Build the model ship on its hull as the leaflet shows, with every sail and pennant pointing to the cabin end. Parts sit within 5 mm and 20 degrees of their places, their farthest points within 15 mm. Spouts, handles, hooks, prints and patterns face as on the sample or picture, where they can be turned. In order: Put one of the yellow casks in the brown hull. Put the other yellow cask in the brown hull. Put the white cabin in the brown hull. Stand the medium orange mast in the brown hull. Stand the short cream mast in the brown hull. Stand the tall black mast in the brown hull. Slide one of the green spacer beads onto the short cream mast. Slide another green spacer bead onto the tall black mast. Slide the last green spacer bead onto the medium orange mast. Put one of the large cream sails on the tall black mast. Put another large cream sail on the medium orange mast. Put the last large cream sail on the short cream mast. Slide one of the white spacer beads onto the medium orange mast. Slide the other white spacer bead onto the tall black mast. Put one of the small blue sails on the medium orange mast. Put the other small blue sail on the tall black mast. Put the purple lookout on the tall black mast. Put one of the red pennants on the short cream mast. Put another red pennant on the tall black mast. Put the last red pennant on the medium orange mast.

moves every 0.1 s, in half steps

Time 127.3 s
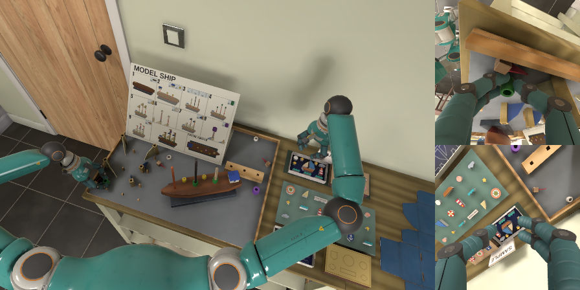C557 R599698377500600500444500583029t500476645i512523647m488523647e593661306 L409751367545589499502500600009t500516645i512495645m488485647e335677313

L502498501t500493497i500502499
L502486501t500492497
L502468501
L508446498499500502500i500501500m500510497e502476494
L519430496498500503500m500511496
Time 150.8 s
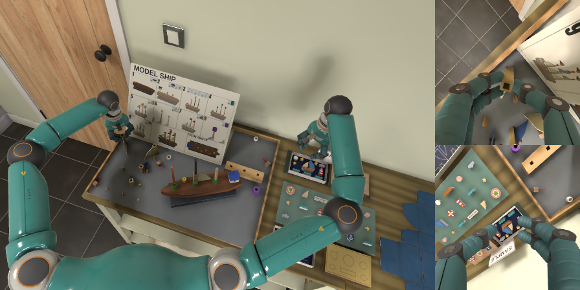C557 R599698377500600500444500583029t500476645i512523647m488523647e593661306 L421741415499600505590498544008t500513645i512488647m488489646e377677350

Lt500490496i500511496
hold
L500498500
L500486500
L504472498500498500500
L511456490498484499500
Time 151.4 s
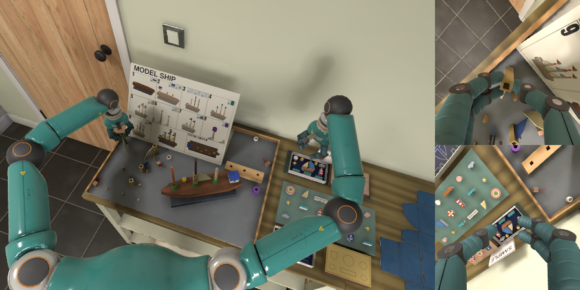C557 R599698377500600500444500583029t500476645i512523647m488523647e593661306 L421738414499600505590498545008t500513645i512488647m488489646e378675350

L523446479498470499500
L537440469498464499500
L548440459498462499500
L557442453497462498500
L559444450497462498500
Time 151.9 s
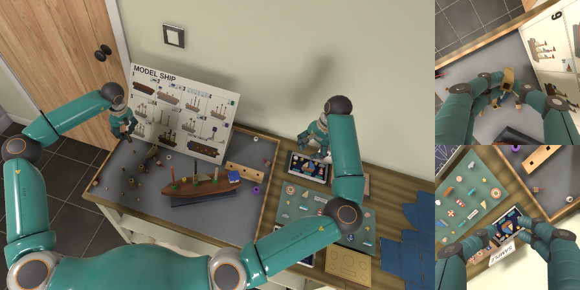C557 R599698377500600500444500583029t500476645i512523647m488523647e593661306 L431722405499600503571498570008t500513645i512488647m488489646e380667349

L559448450497462498500
L561450449497462498500
L560452448496462500500
L561450449497462501500
L560448451497462501500e536460492
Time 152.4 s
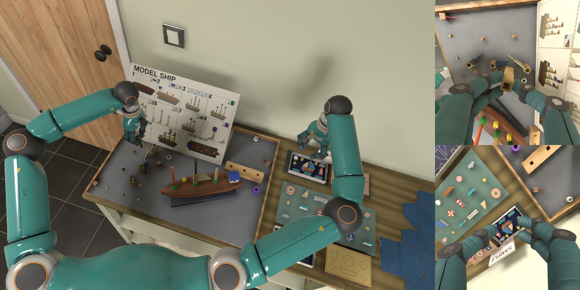C557 R599698377500600500444500583029t500476645i512523647m488523647e593661306 L447709392499600501542500591008t500513645i512488647m488489646e386658348

L560448451498462499500e537458491
L559446450497462501500e540462490
L556446450496462500500e541462488
L556444450496462500500
L556442450497462501500
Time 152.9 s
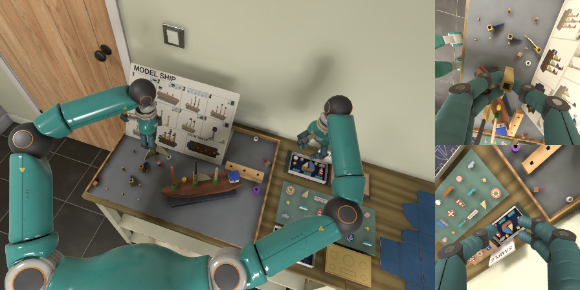C557 R599698377500600500444500583029t500476645i512523647m488523647e593661306 L463694378499600498508502600008t500513645i512488647m488489646e397647345

L556444450497462501500
L553446451497462501500
L548452455497462501500
L542460461497462501500
L534470470497462501500
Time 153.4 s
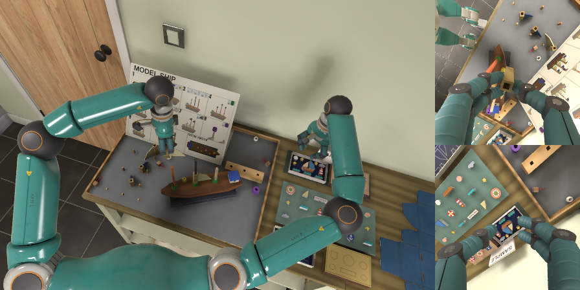C557 R599698377500600500444500583029t500476645i512523647m488523647e593661306 L476681365499600495473504596008t500513645i512488647m488489646e409638339

L523480479497466501500
L512492489499478502500
hold
hold
hold
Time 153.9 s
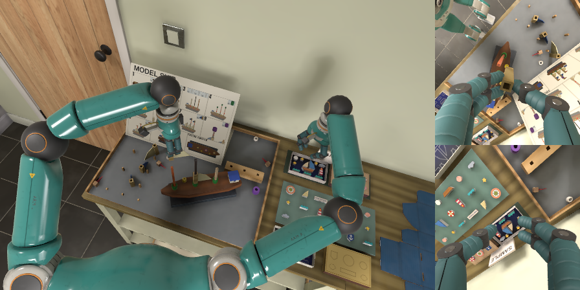C557 R599698377500600500444500583029t500476645i512523647m488523647e593661306 L479678362498600494457504590008t500513645i512488647m488489646e412636338

L501500491498500499500
L502502478
L503504473
L502504475
L503506485
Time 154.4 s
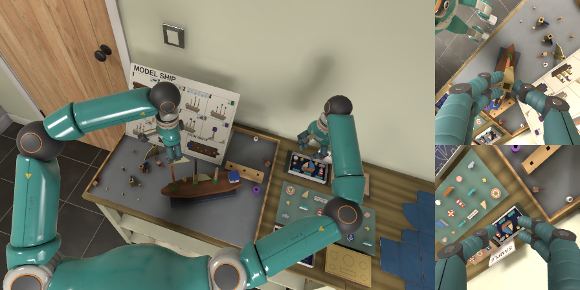C557 R599698377500600500444500583029t500476645i512523647m488523647e593661306 L480679357499600494457505590008t500513645i512488647m488489646e410635337

L502508494
L500510500i500512495m500505498
L499508502
L500508500
L500508500
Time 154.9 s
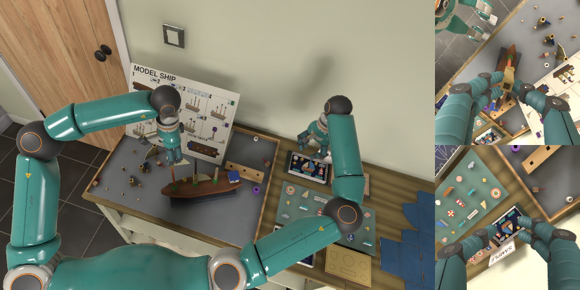C557 R599698377500600500444500583029t500476645i512523647m488523647e593661306 L480681357499600494457505590008t500513645i512488647m488489646e410636337

L500512500
L500516500
hold
hold
hold
L502510501500502500500
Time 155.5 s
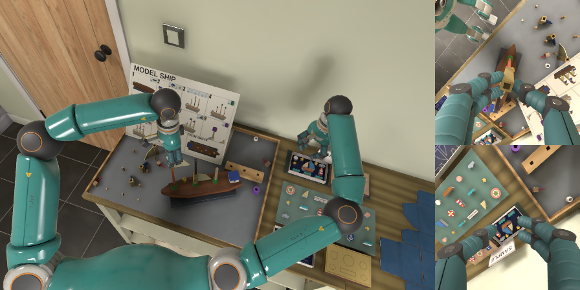C557 R599698377500600500444500583029t500476645i512523647m488523647e593661306 L480683357499600494457505590008t500513645i512488647m488489646e409637338

L502524501499504502500
L500540500499504502500
L500552500
L502562501
L502570501
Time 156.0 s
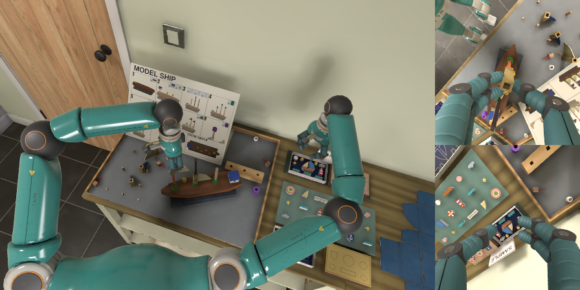C557 R599698377500600500444500583029t500476645i512523647m488523647e593661306 L480695357498600493459505591008t500513645i512488647m488489646e408641341

L500574500e493522515
L499572502e496522514
L502566501e499522513
L502558501
L500542500
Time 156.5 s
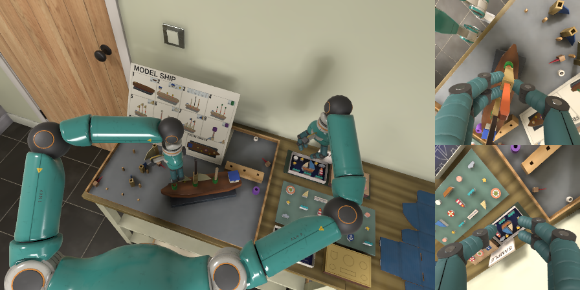C557 R599698377500600500444500583029t500476645i512523647m488523647e593661306 L480711357498600493459505591008t500513645i512488647m488489646e408647345

L500528500
L500512500
L500504500
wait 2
Lt500495498i500506497m500502499
Lt500501500i500501500m500501500
Lt500502500i500499500m500499500
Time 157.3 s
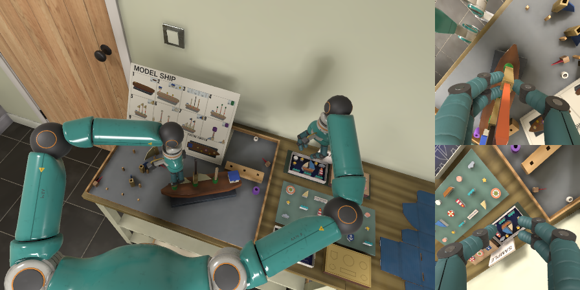C557 R599698377500600500444500583029t500476645i512523647m488523647e593661306 L480716357498600493459505591009t500514645i512487647m488488646e408648346

Lt500503500i500497500m500497500
Lt500503500i500496500m500496500
Lt500507500i500491500m500492500
Li500493499
Lm500494500
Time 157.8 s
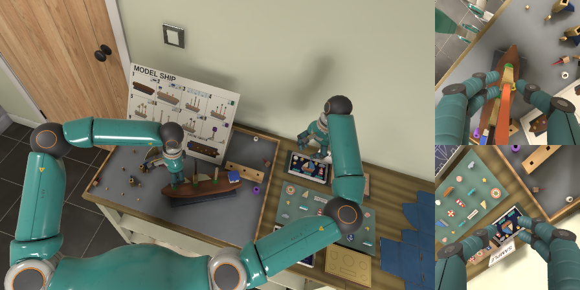C557 R599698377500600500444500583029t500476645i512523647m488523647e593661306 L480717357498600493459505591023t500521645i512480647m488481646e408648346

Li500498500m500497501
hold
hold
hold
L500484500
L500464500
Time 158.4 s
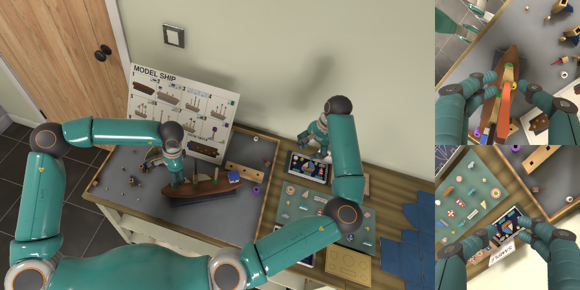C557 R599698377500600500444500583029t500476645i512523647m488523647e593661306 L480714357498600493459506591028t500523645i512478647m488478647e408648346

L503440499500492500500
L507424500499486502500
L512410500498484503500
L518404502498484503500
L523414515501482503500
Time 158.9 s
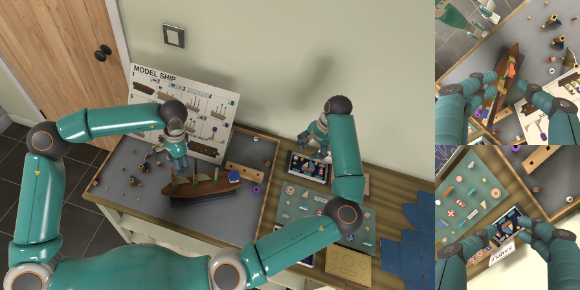C557 R599698377500600500444500583029t500476645i512523647m488523647e593661306 L483692357497600492448506585028t500523645i512478647m488478647e412640341

L520434535501482503500
L492478557498484503500
L459522571498484503500
L438544574500482504500
L434544572501482503500
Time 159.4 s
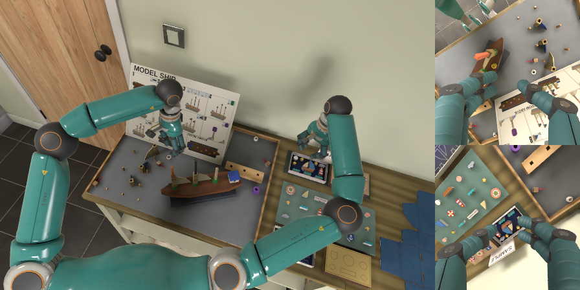C557 R599698378500600500444500583029t500476645i512523647m488523647e593661306 L476692374496599491435504576028t500523645i512478647m488478647e414643342

L435544567501484503500
L435546567501484503500
L437548568501484503500
L440548571500482504500
L448550573500482504500
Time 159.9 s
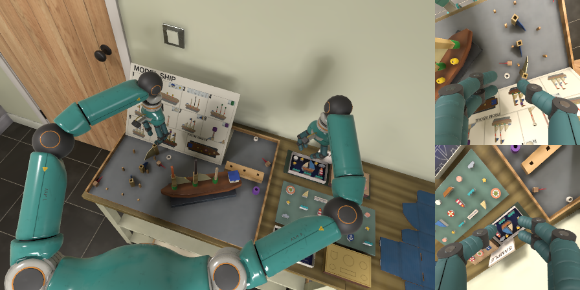C557 R599698377500600500444500583029t500476645i512523647m488523647e593661306 L461703391495599489425503566028t500523645i512478647m488478647e407651347

L458558573501484503500
L478574560
L493588543
L503590525
L504582512502500501500
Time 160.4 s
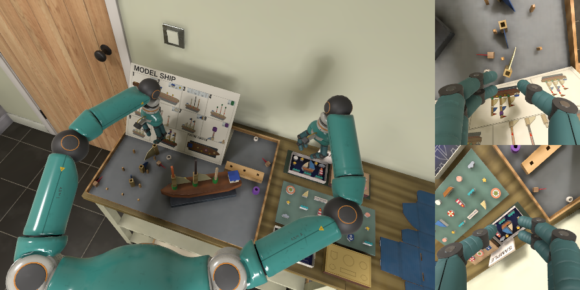C557 R599698377500600500444500583029t500476645i512523647m488523647e593661306 L455724404494599489420502560028t500523645i512478647m488478647e411665353

L502564504
L503544499
L500522500500500500500
L500508500
hold
hold
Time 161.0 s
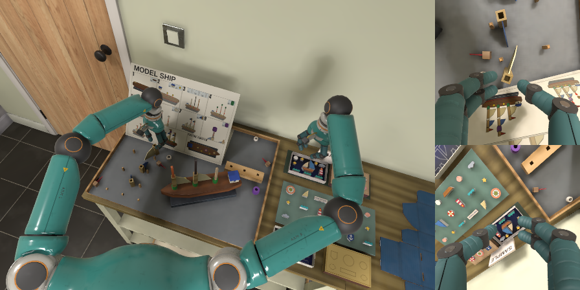C557 R599698377500600500444500583029t500476645i512523647m488523647e593661306 L456734405494599489420502560028t500523645i512478647m488478647e411670354

L498502499500502500500
L499506497500504500500
L501514498
L500520500e502504501
L502526501e506506502
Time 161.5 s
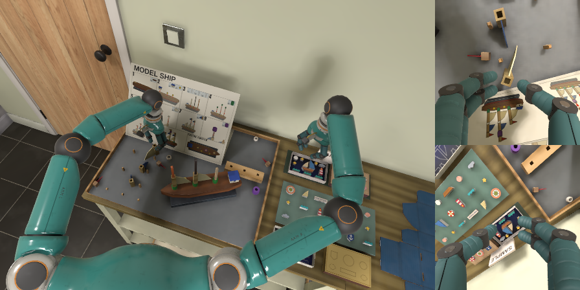C557 R599698377500600500444500583029t500476645i512523647m488523647e593661306 L456737405494599489421502561028t500523645i512478647m488478647e411670354

L502526501
L500518500
L500508500
hold
Lt500497501i500505500m500505500
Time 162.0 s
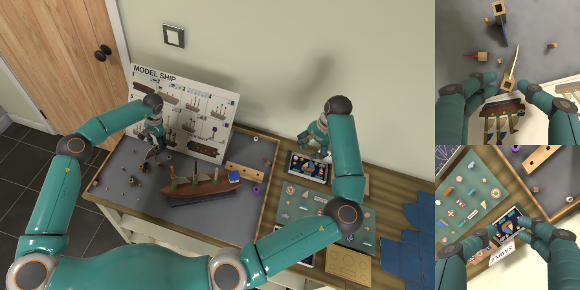C557 R599698377500600500444500583029t500476645i512523647m488523647e593661306 L456741405494599489421502561028t500523645i512478647m488478647e411672354

Lt500496501m500506500
Lt500496500i500506500m500506500
Lt500494500i500506500m500506500
Lt500494500i500506500m500506500
Lt500495500i500506500m500506500
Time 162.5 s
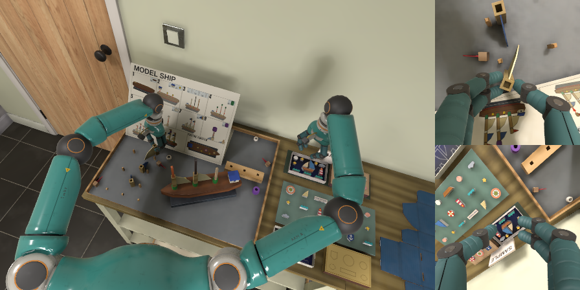C557 R599698377500600500444500583029t500476645i512523647m488523647e593661306 L456741405494599489421502561011t500515646i512486647m488487647e411672354

Lt500494500i500506500m500506500
Lt500500499i500501500m500506500
Lt500500499i500500499m500506499
Lt500495498i500506498m500503499
Lt500490497i500509497m500504498
